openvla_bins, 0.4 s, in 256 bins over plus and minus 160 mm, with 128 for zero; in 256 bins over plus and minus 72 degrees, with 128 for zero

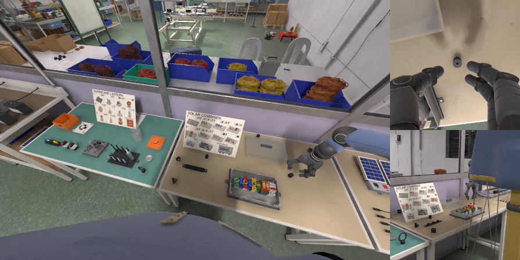R 655 261 841, 0 64 77, 88 37 -31, 45, tips 0 -34 176, 15 33 178, -15 33 178. Base. Camera 907, -1 -64 -77

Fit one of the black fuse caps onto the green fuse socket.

131 129 130 128 128 128 75 128 128 128 128 128 128 128 128 128 128 128 128
